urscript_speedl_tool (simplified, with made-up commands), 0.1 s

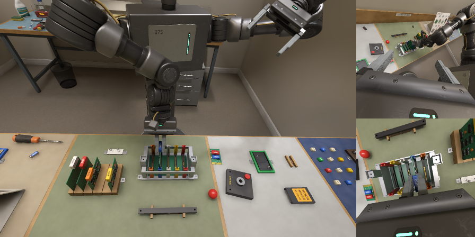R -30 523 357, 2 92 -39, -100 0 -4, 11. L 278 167 527, -66 58 -47, -72 -33 61, 110. Base. Camera 639, 5 71 70, 100 -7 0

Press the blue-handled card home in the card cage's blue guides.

right: speedl(in_tool([-0.008, 0.001, 0.018, 0.00, 0.00, 0.00]), a=5)
right: rq_move(254)
left: speedl(in_tool([0.000, 0.000, 0.000, 0.00, 0.00, 0.00]), a=5)
left: rq_move(0)
set_base([0.000, 0.000, 0.00])
